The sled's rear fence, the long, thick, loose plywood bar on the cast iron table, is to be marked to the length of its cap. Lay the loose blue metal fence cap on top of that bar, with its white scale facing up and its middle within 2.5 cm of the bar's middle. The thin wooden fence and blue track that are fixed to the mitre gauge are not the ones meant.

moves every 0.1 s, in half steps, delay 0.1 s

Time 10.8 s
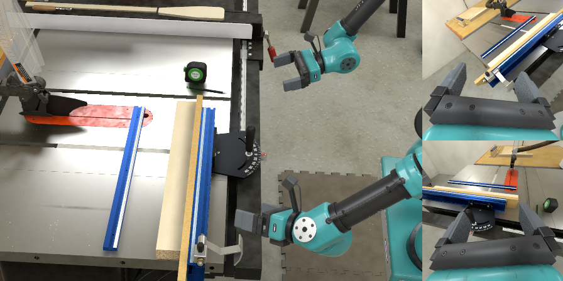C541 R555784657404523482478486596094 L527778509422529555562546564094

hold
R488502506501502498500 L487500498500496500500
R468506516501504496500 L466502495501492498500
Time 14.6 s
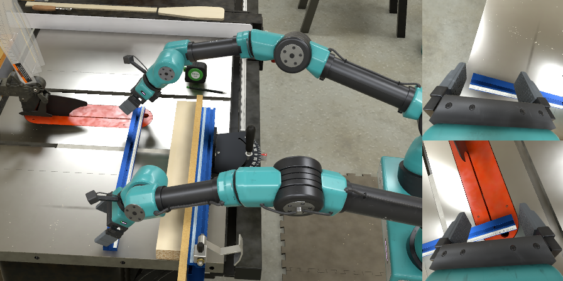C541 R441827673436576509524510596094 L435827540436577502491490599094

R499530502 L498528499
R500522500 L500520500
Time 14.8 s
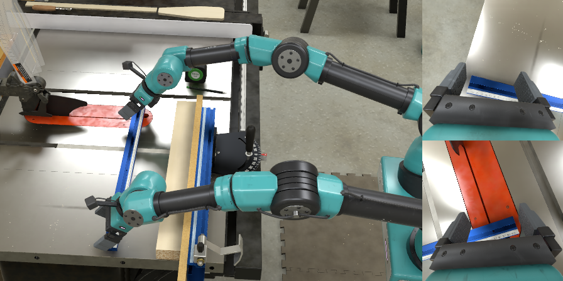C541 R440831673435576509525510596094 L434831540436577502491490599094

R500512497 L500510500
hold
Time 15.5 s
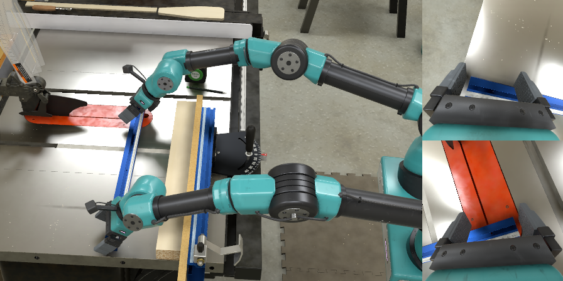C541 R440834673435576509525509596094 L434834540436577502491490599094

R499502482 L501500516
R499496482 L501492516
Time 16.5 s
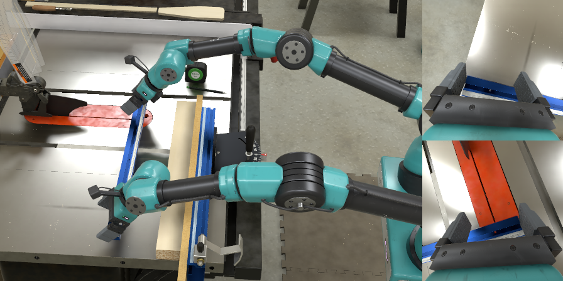C541 R444823671435576510524508597094 L438822541436577501491491599094

hold
hold
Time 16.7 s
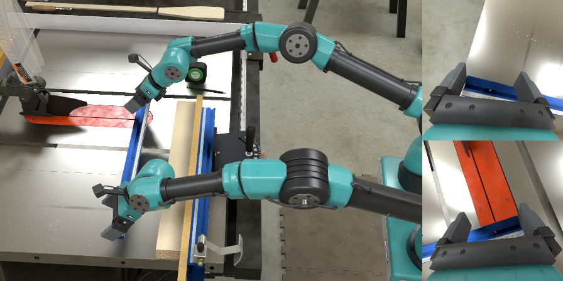C541 R445822671435576510524508597094 L439821541436577501491491599094

hold
R518498483 L519498514
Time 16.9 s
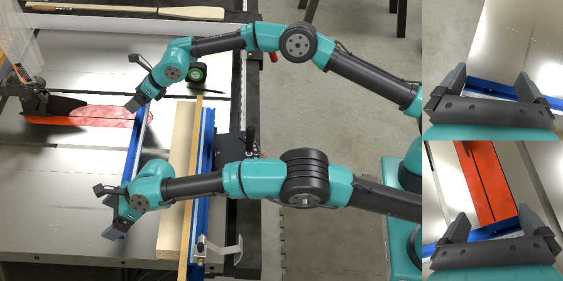C541 R445822671435576510524508597094 L439821541436577501491491599094

R536498482 L538498513
R554494481 L556496512
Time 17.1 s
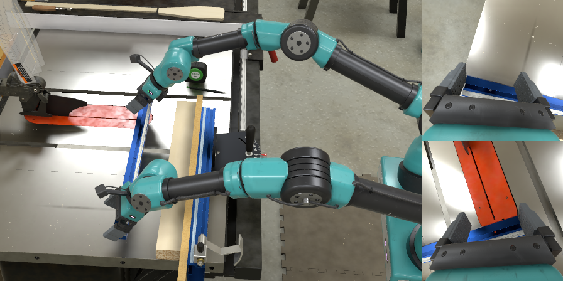C541 R448822671435576510524508597094 L442821541436577501491491599094

R563498479 L567498510
R568496479 L572496511
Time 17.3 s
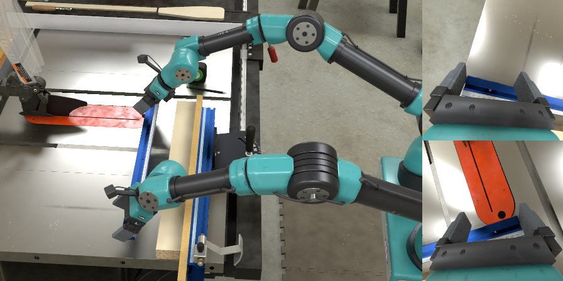C541 R454822670435576510524508597094 L448821541436577501491491599094

R570498480 L572498511
R570496480 L573498509
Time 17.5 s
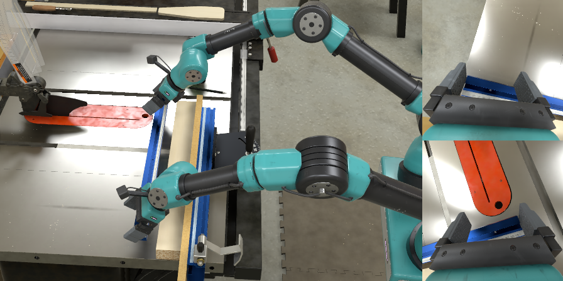C541 R463822670435575510524508597094 L457821540436577501491491599094

R567498480 L570498510
R556500482 L558502513
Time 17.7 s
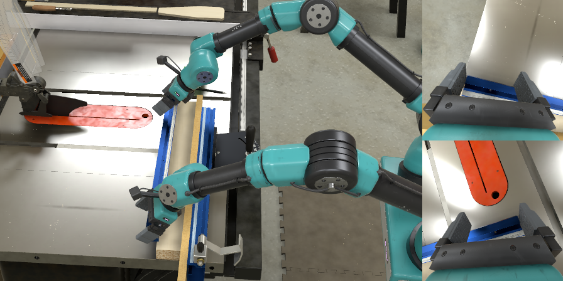C541 R469822669435575510524508597094 L463821539436577501491491599094

R540504483 L542506514
R523510482 L528510513
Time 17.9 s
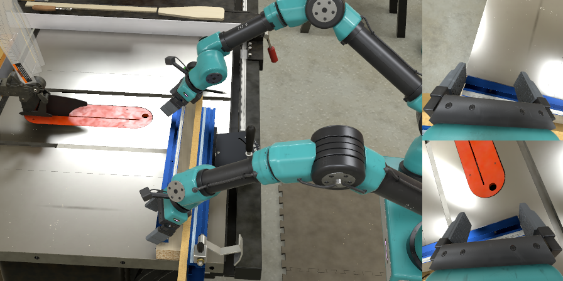C541 R474822669435575510524508597094 L468822539436577501491491599094

R512510484 L515512514
R505512484 L506514515
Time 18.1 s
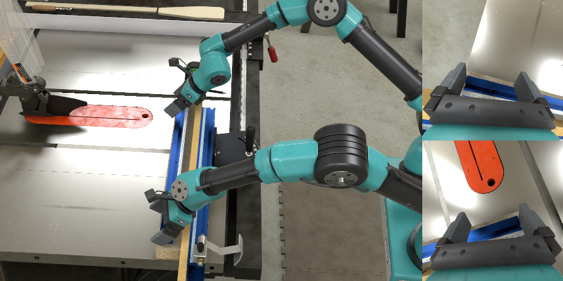C541 R476824668435576510524508597094 L471823539436577501491491599094

R502510484 L504512515
R499506484
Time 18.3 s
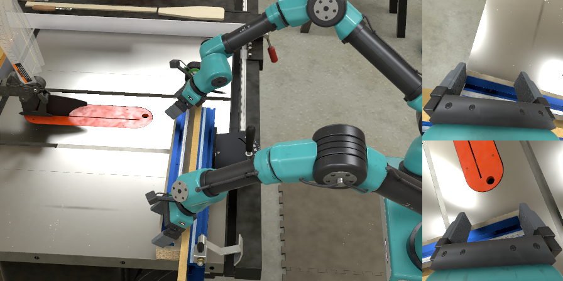C541 R477825668435576510524508597094 L471824539436577501491491599094

hold
L501500516
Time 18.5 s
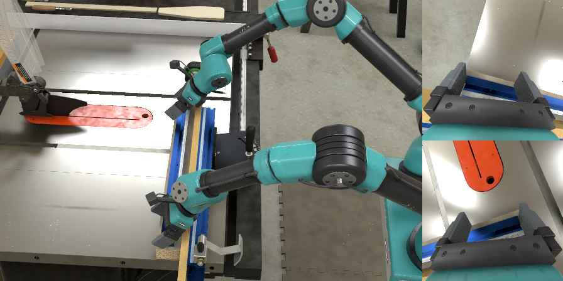C541 R477825668435576510524508597094 L471825539436577501491491599094

hold
R500502487 L502500514
R499502494 L502500507
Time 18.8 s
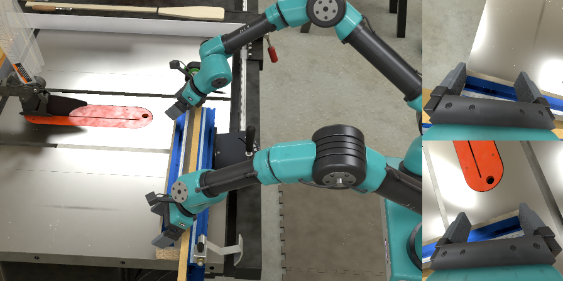C541 R477825668435576510524508597094 L471825539436577501491491599094

R500500503 L501500498
R500496507 L500494493
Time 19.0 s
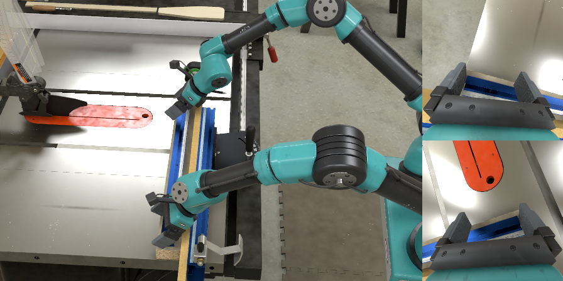C541 R477825668435576510524508597094 L471825539436577501491491599094

R500486510 L500484490503498500500
R500458507 L500460493
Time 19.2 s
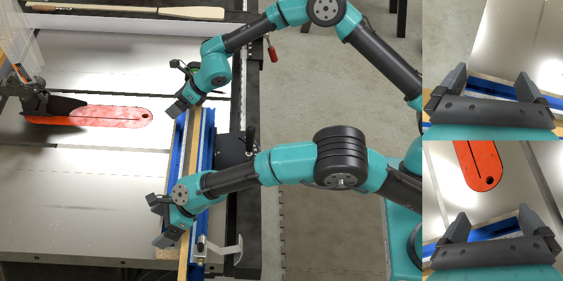C541 R477825669436576509524509597094 L471824538436577502491490599094

R504432505 L501434496
R516410502 L514410495
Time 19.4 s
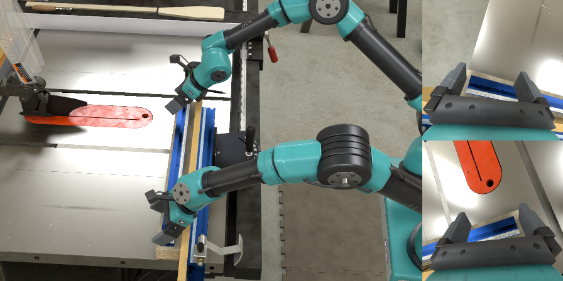C541 R477819670435576509525510596094 L471819537436577502490489599094

R529404501 L530404497
R550406500 L550406497
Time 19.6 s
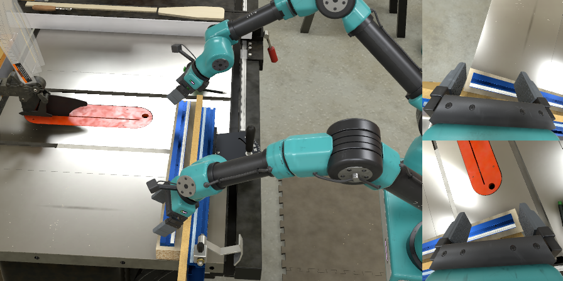C541 R479809670435576509525510596094 L473808537436577502490489599094

R566420499 L565420496
R564438498 L566438495
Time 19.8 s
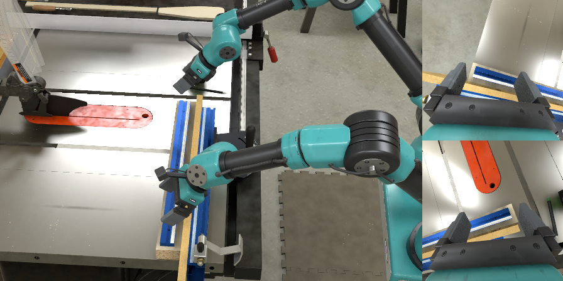C541 R485799670435576509525510596094 L479799536436577502490489599094

R553460499 L554460498
R530482500 L528482499
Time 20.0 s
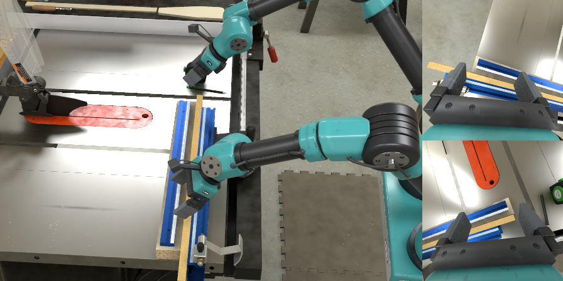C541 R492793670435576509525510596094 L486792536436577502490489599094

hold
hold
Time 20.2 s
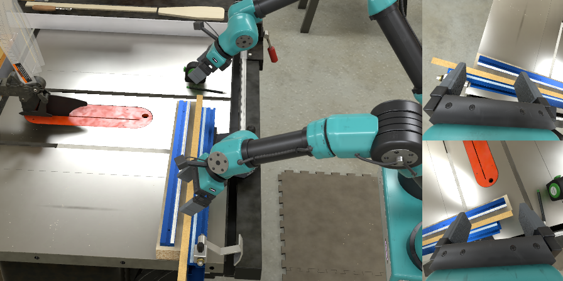C541 R494791670435576509525510596094 L488791536436577502490489599094

hold
hold
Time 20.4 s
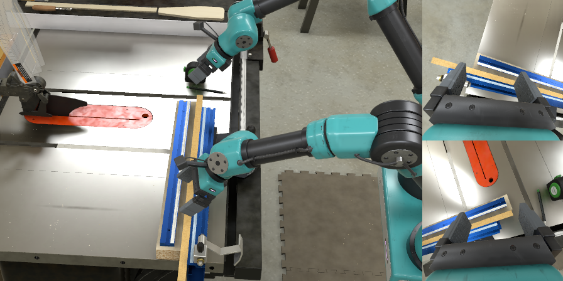C541 R494792670435576509525510596094 L488791536436577502490489599094

L500500500
hold
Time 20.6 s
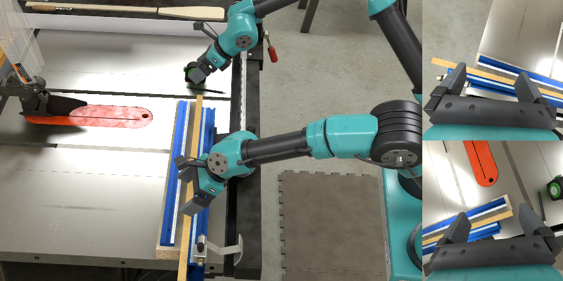C541 R494792670435576509525510596094 L488791536436577502490489599094

hold
hold
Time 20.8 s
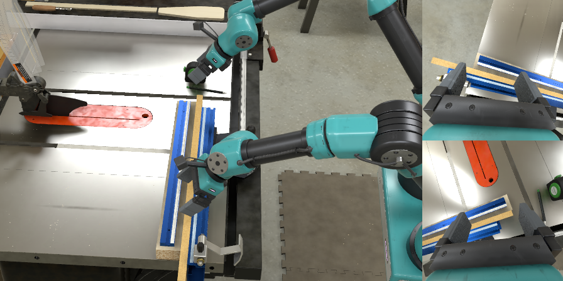C541 R494792670435576509525510596094 L488791536436577502490489599094

hold
hold
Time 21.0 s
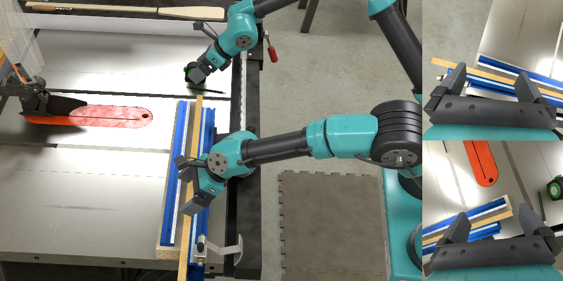C541 R494792670435576509525510596094 L488791536436577502490489599094

done
